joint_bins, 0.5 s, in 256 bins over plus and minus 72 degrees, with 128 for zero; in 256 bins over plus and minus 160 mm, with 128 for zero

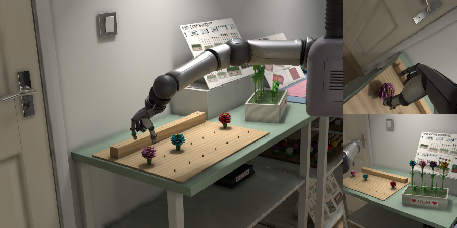R joints 95 -5 70 57 -113 -76 84, 605 90 863, -3 -12 -99, 96 -29 1, 42, tips 13 2 105, 13 76 106, 5 37 62, -8 34 55. Torso joints 717. Base. Camera 102 1307 1311, 31 -91 -27, -95 -31 -5

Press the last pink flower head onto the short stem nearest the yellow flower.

126 128 129 128 126 128 128 133 128 128 128 128 128 128 128 128 128 128 128 128 129 128 128 128
